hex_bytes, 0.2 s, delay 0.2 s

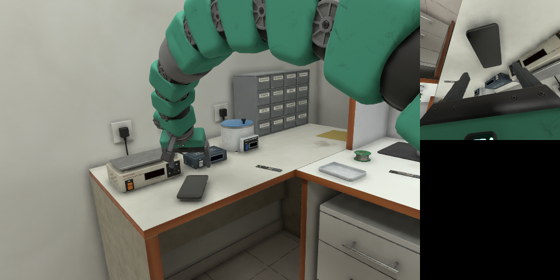R -75 279 764, 7 85 53, -99 0 13, 95. Camera 380, -2 27 96, 100 6 0

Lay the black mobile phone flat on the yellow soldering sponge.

7FD7FE7FC800800800223
